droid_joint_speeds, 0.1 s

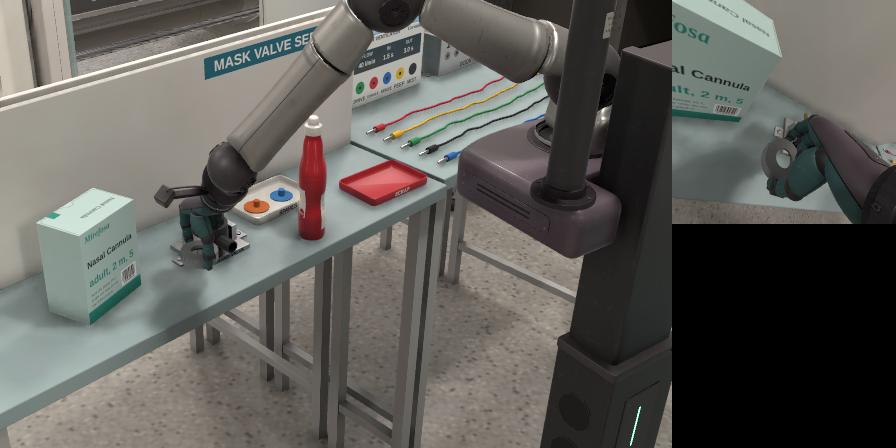R joints -72 66 -15 78 -44 31 109, 424 474 961, 0 0 -100, 100 -7 0, 38, tips 15 10 124, 14 82 125, 6 45 62, -10 43 56, -22 42 51. Torso joints 888. Base. Camera -786 1077 1784, 70 -51 -50, -58 -81 3

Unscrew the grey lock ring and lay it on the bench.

[-0.02, 0.29, 0.04, -0.35, 0.24, 0.35, 0.22, 0.76, 0.000, 0.000, 0.000, 0.000, 0.000, 0.000, 0.000, 0.000, 0.000, 0.000, 0.000, 0.000, 0.000, 0.000, 0.000, 0.000, 0.000, 0.000, 0.00]
